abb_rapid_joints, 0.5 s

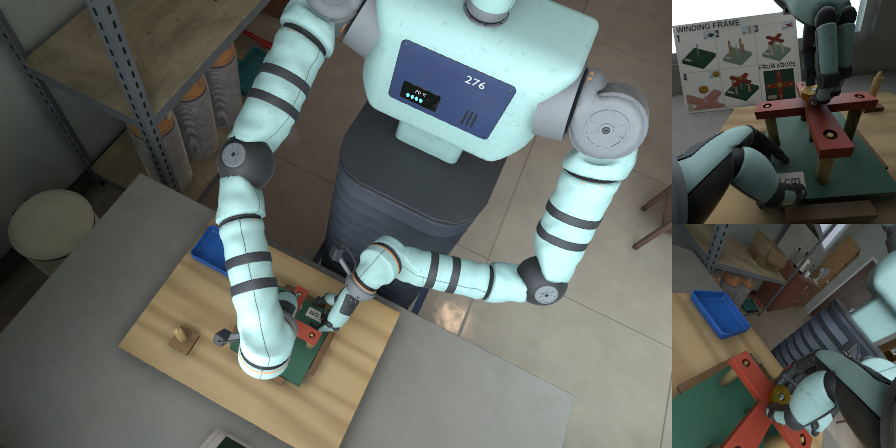R joints 67 15 -64 47 142 -140 -90, 449 -91 140, 1 0 -100, -99 -15 -1, 21, tips 12 24 104, 18 56 104, 4 58 105. L joints 30 19 -68 97 15 -75 140, 390 -48 63, 11 -58 -81, -93 -34 12, 18, tips 13 -18 104, 13 -61 105, 5 -37 62. Torso joints 338. Base. Camera 677 43 1041, -45 -14 -88, -46 88 10
T_ROB_R: MoveAbsJ [67.3,15.2,-64.5,47.1,141.6,-140.3,-90.4], vmax, fine, tool0;
T_ROB_R: g_MoveTo 20.7;
T_ROB_R: Set_thumb [12.4,23.8,103.9];
T_ROB_R: Set_index [18.1,56.1,104.4];
T_ROB_R: Set_middle [4.1,58.1,104.9];
T_ROB_L: MoveAbsJ [30.3,19.4,-68.4,97.3,15.0,-75.0,139.7], vmax, fine, tool0;
T_ROB_L: g_MoveTo 17.9;
T_ROB_L: Set_thumb [12.6,-18.1,104.4];
T_ROB_L: Set_index [12.7,-60.7,104.9];
T_ROB_L: Set_middle [5.3,-36.5,62.3];
Set_torso [337.5];
Set_base [0.0,0.0,0.0];

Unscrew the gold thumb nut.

T_ROB_R: MoveAbsJ [72.1,16.2,-81.3,66.2,127.0,-143.3,-130.1], vmax, fine, tool0;
T_ROB_R: g_MoveTo 5.2;
T_ROB_R: Set_thumb [12.4,42.8,97.4];
T_ROB_R: Set_index [17.3,43.9,100.6];
T_ROB_R: Set_middle [3.6,49.7,102.3];
T_ROB_L: MoveAbsJ [30.2,19.3,-68.5,96.9,15.2,-74.7,139.7], vmax, fine, tool0;
T_ROB_L: g_MoveTo 18.9;
T_ROB_L: Set_thumb [12.7,-18.1,104.5];
T_ROB_L: Set_index [11.0,-62.7,105.3];
T_ROB_L: Set_middle [4.4,-36.6,62.5];
Set_base [0.0,0.1,0.0];
